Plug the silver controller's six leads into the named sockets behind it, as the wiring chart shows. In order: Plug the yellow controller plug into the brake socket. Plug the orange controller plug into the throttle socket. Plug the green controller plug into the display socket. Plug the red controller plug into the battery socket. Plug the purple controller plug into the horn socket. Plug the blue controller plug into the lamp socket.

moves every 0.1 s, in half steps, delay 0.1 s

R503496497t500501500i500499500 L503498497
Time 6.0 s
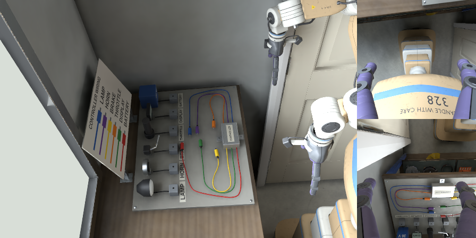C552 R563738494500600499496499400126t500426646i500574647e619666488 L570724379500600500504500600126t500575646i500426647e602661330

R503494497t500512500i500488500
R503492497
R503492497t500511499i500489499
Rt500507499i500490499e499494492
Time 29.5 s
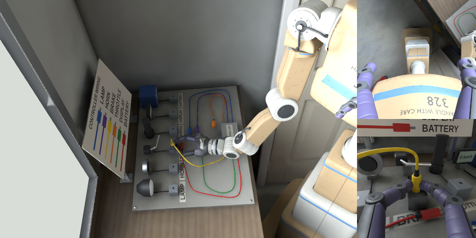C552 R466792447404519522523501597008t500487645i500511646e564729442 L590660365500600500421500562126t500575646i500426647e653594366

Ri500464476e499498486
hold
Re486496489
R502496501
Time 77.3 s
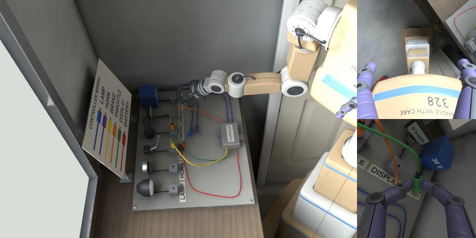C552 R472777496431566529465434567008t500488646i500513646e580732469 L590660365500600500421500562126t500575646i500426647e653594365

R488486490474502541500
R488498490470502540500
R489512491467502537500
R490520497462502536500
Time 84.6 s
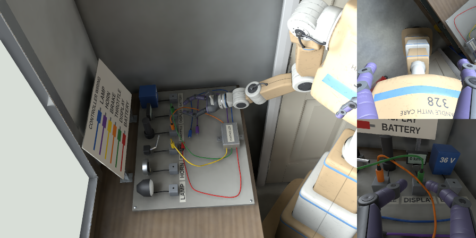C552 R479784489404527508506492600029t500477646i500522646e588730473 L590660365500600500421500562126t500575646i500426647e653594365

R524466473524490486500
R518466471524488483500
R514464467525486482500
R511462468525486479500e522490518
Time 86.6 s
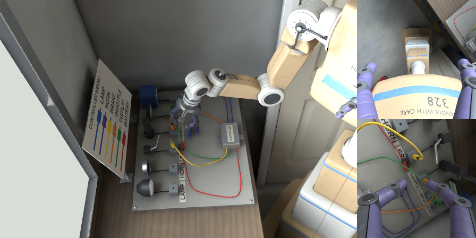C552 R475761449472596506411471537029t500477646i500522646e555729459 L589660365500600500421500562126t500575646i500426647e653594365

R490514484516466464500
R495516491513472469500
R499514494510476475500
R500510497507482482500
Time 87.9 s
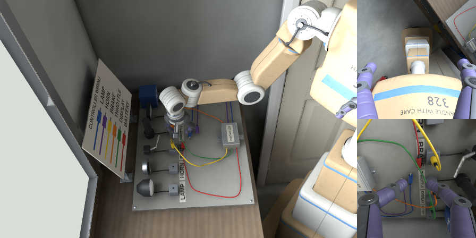C552 R475771448502598517400501510029t500477646i500522646e538721456 L590660365500600500421500562126t500575646i500426647e654594365

R524542530500518500500
R521542528502518501500
R512544520502518501500
R507544514500516500500
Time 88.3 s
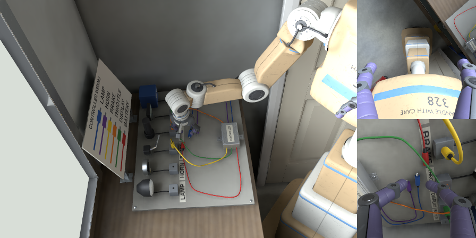C552 R479781455504598517403500523029t500477646i500522646e542724461 L590660365500600500421500562126t500575646i500426647e653594365

R498540506499510502500
R493536499499506502500
R491530492
R491522492
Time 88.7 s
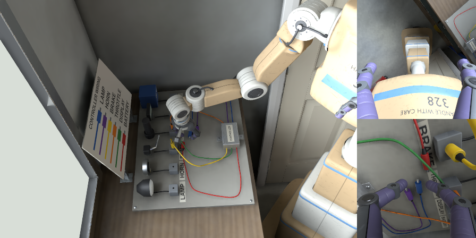C552 R478791456506598516405501532029t500477646i500522646e540723462 L590660365500600500421500562126t500575646i500426647e653594365

R489520491
R489516491
R491512492
R494510492
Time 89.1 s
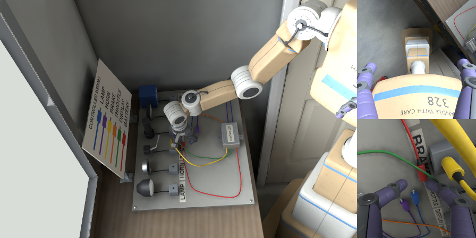C552 R476796454506598517405501532029t500477646i500522646e535720461 L590660365500600500421500562126t500575646i500426647e654594365

R495508496
R495506496i500499500
R497504497
R501502498
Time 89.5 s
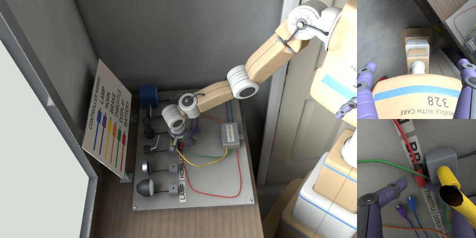C552 R474799453506598516405500532028t500477646i500522646e532718460 L590660365500600500421500562126t500575646i500426647e654594365

R514500499500496500500
R525498497500492500500
R530496498500484500500
R527496499500476500500
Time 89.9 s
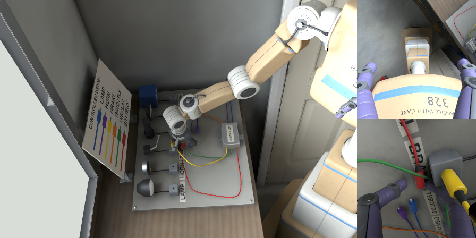C552 R475800453505598517404500530028t500477646i500521646e534719460 L589660365500600500421500562126t500575646i500426647e653594365

R518498500500470500500i500500501
R512498502500470500500
R508500499500480500500
R505502497
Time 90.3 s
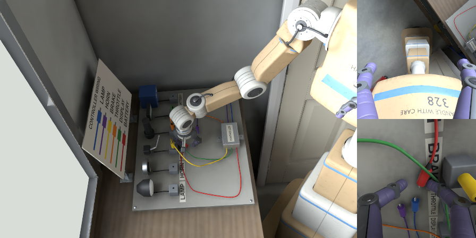C552 R479800453502598518400500510029t500477646i500523647e540723463 L590660365500600500421500562126t500575646i500426647e653594365

R502502494
Ri500500499
hold
hold
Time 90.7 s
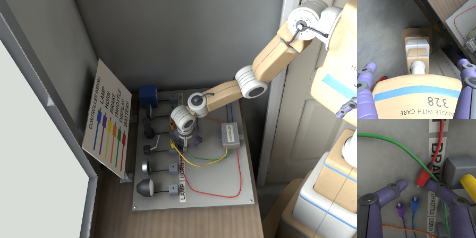C552 R479800453501598517400499508027t500477646i500521647e540723463 L590660365500600500421500562126t500575646i500426647e653594365

Ri500502500
R501500496500502500500t500505500i500497500
R499498494500514500500
R498496493498526499500i500497501
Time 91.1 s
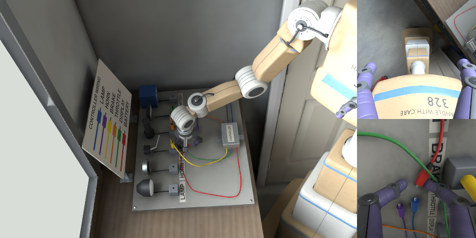C552 R479800453501598517400499509025t500478646i500519646e540723463 L590660365500600500421500562126t500575646i500426647e653594365

R497496495498534499500t500505500i500496500
R497496495501538498500t500504500i500496500
R498496496501538498500t500504500i500495500
R497496497500532500500t500504500
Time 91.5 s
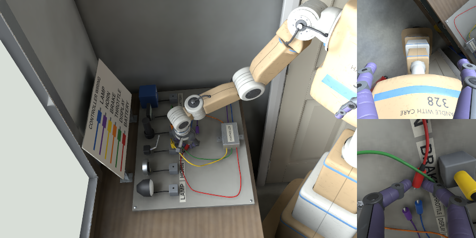C552 R478800452506598516405500531014t500485646i500515646e537721460 L589660365500600500421500562126t500575646i500426647e653594365

R500496500502518501500t500503499i500496499
R503498500t500509497i500489496
Rt500513494i500481491
R504498501499500502500t500514494i500480491
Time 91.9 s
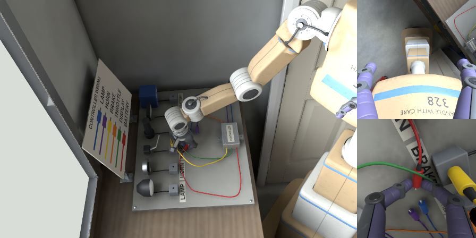C552 R477800451508598516411500545011t500486646i500514647e535720458 L590660365500600500421500562126t500575646i500426647e653594365

R506496502
R510494503500500500500
R516494503
R520496504
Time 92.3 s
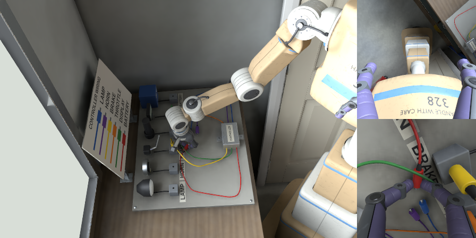C552 R478800452508598516411500546009t500488646i500513646e536721459 L590660365500600500421500562126t500575646i500426647e653594365

R526496506
R528496507
R528496507
R523496506
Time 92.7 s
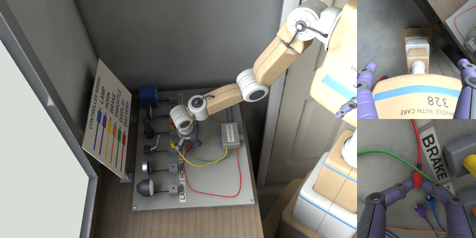C552 R482800453508598516411500546009t500488646i500513646e542724461 L590660365500600500421500562126t500575646i500426647e654594365

R519498505
R515498504
hold
hold
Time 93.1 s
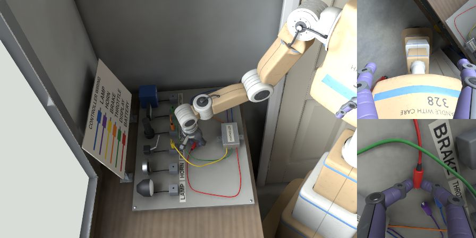C552 R486800454508598516411500546009t500488646i500513646e546726462 L590660365500600500421500562126t500575646i500426647e653594365

Rt500512495i500482492
Rt500506498i500491497
Rt500499500i500501500
Rt500498500i500502500
Rt500496500i500504500
Rt500493500i500506500
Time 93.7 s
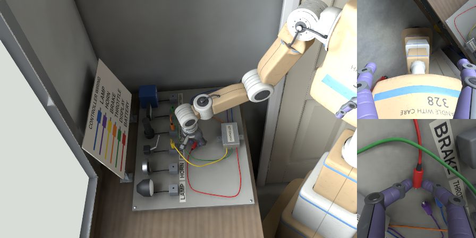C552 R486800454508598516411500546013t500485646i500515647e546726462 L590660365500600500421500562126t500575646i500426647e653594365

hold
hold
hold
hold
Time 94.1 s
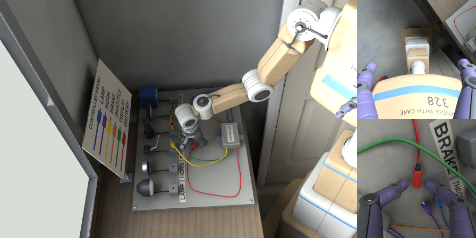C552 R486800454508598516411500546025t500479646i500520647e546726462 L590660365500600500421500562126t500575646i500426647e653594365

hold
R501498498
R501496496500502500500
R499496492500506500500
R498496490500508500500
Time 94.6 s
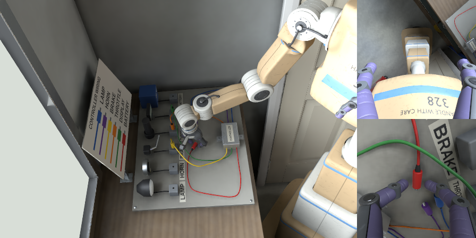C552 R486800453508598516412500547025t500479646i500520647e545726461 L590660365500600500421500562126t500575646i500426647e653594365

R496496492500506500500
R498496493500504500500
R499498494499504502500
R503500497
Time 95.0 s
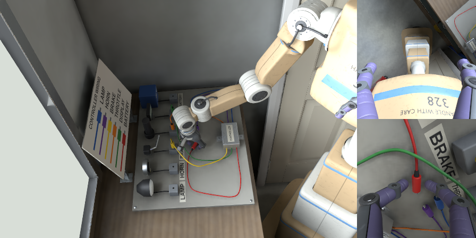C552 R485800451509598515414500550025t500479646i500520647e543725460 L590660365500600500421500562126t500575646i500426647e653594365

R503500500
R503500500
hold
hold
R503498500t500504500i500495500
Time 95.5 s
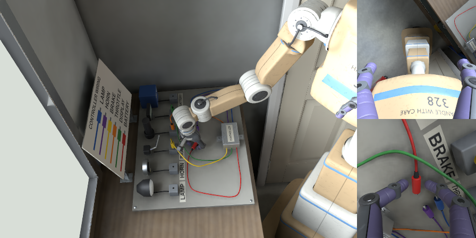C552 R485800451509599515414500551025t500479646i500520646e543724460 L590660365500600500421500562126t500575646i500426647e653594365

R503496500
Rt500505500i500495500
Rt500505500i500495500
R504498501i500495500
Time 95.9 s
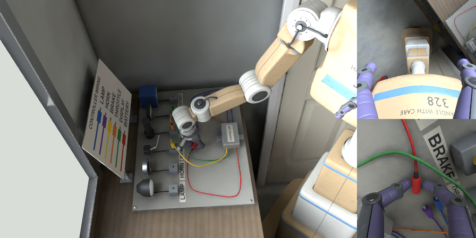C552 R484800451509599515414500551016t500483646i500516647e543725460 L589660365500600500421500562126t500575646i500426647e653594365

R504500501t500505500i500495500
R504502501t500503499i500496498
Rt500509496i500486494
Rt500515492i500476488
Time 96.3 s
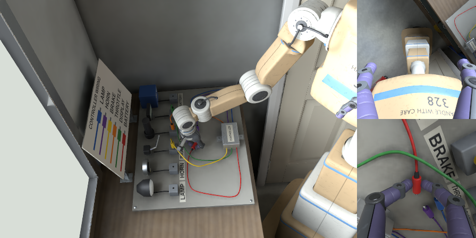C552 R485800451509599515414500551011t500486646i500514647e543725460 L590660365500600500421500562126t500575646i500426647e653594365

Rt500517492i500474487
hold
hold
R507496504500502503500
R513492506499506504500
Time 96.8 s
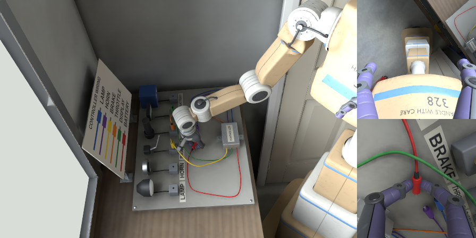C552 R485801451509599515414500551008t500487645i500512646e543725460 L590660365500600500421500562126t500575646i500426647e653594366

R525488510497516510500
R537482518496526517500t500511495i500483492
R551474526494532526500t500510496i500486494
R554466532495536532500t500511495i500483492
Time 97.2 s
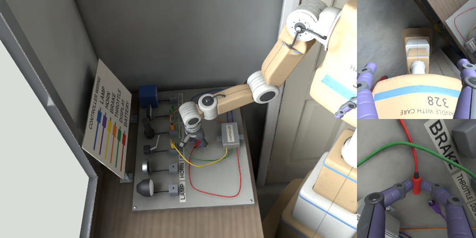C552 R489799453503599512421495560009t500487645i500512646e553729462 L589660365500600500421500562126t500575646i500426647e653594365

R543456543495538535500t500513494i500480491
R527448553495538537500t500515493i500478489
R506448559497536539500t500517492i500476487
R490450559495534540500e556492533
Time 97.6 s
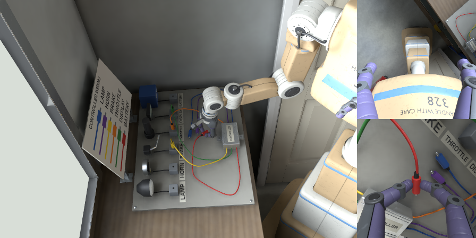C552 R497790462480598509443481580009t500487645i500512646e575732469 L590660365500600500421500562126t500575646i500426647e653594366

R479454563496534543500
R475462562496532543500i500476488
R472466562494530545500
R469468563495528547500
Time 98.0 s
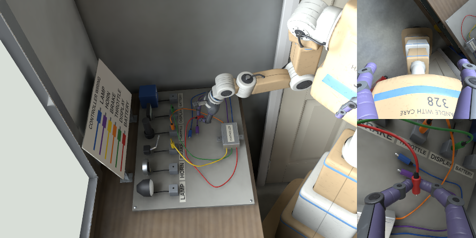C552 R492781476455588514472471592008t500487645i500512646e585730475 L590660365500600500421500562126t500575646i500426647e653594365

R472474557496522543500
R477482551496518536500
R484488536498514527500
R488490524499510520500
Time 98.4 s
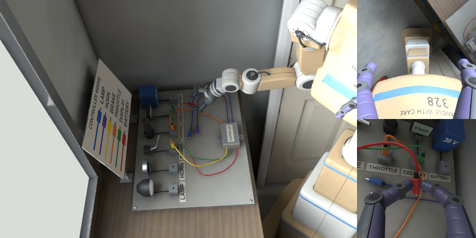C552 R484775488434572520498471596008t500487645i500512646e591729474 L590660365500600500421500562126t500575646i500426647e653594365

R495492512t500514493i500479490
R502496504499502504500t500509497i500487495
Rt500507497i500490496
hold
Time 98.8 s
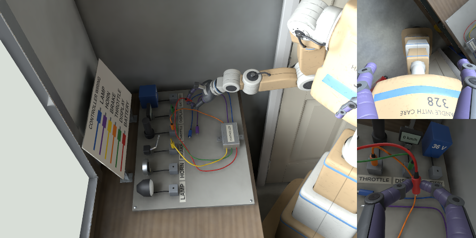C552 R482774491429566523505472596009t500487645i500512646e592729474 L590660365500600500421500562126t500575646i500426647e653594365

R502496501
R497496510499502507500
R489494520497506516500
R483492530495510525500
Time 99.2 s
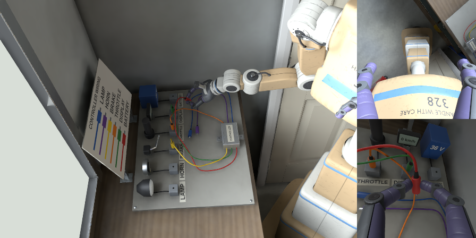C552 R481774492427564524507472596010t500486645i500512646e592729474 L590660365500600500421500562126t500575646i500426647e653594365

R478492539495514532500
R473494552490518541500t500509497i500488495
R463500560488518550500t500510496i500485494
R461510561488518550500t500512495i500483492
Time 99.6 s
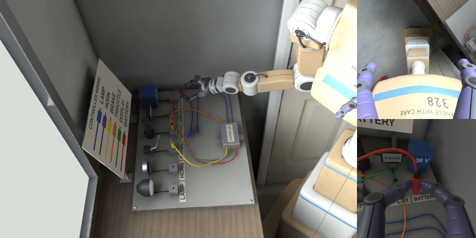C552 R475773502416545529524483596009t500486645i500512646e590730473 L590660365500600500421500562126t500575646i500426647e653594365

R462520559489516545500t500514494i500480491
R468530546489512535500t500516493i500478489
R476536532491508526500t500517492i500476488
R486534517496504515500
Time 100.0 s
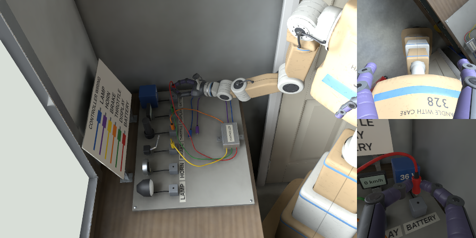C552 R466779513409521535536500593008t500487645i500512646e576731473 L589660365500600500421500562126t500575646i500426647e653594365

R492528509t500514493i500479490
R496518505t500515493i500478489
R499510504
R500504503
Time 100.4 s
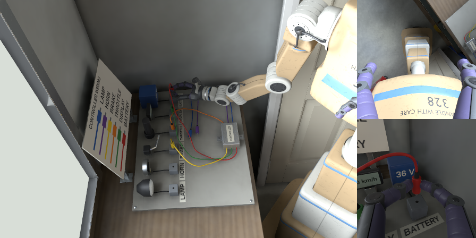C552 R464785515408517536537503593008t500487645i500512646e566730474 L590660365500600500421500562126t500575646i500426647e653594365

hold
hold
hold
R504506501
R504514501
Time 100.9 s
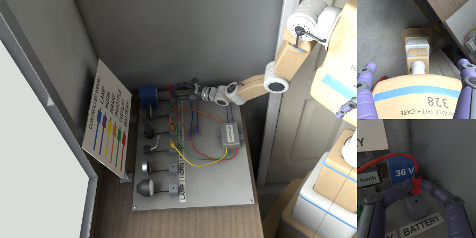C552 R464785515408517536537503593008t500487645i500512646e565730474 L590660365500600500421500562126t500575646i500426647e653594365

R504512501
R503506500
R503504500
R503502500
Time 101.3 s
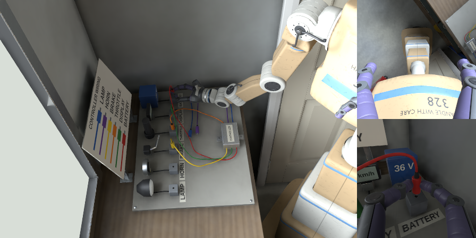C552 R464788515408517536537503593008t500487645i500512646e561729474 L590660365500600500421500562126t500575646i500426647e653594365

R503502500
hold
R502500501
R503502500
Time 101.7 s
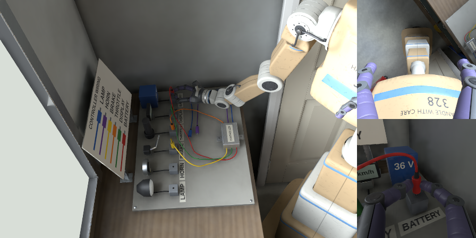C552 R464789515408517536537503593008t500487645i500512646e559729474 L590660365500600500421500562126t500575646i500426647e653594365

hold
Rt500516492i500475488
hold
hold
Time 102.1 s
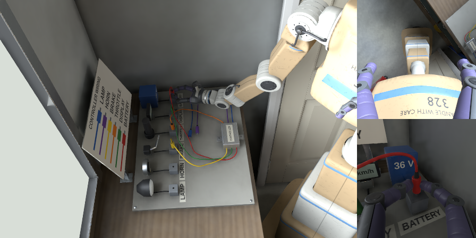C552 R464790515408517536537503593008t500487645i500512646e558728475 L590660365500600500421500562126t500575646i500426647e653594365

Rt500523488i500467480
Rt500524486i500465478
R502500501497500500500t500525486i500464477
R502502501494500501500
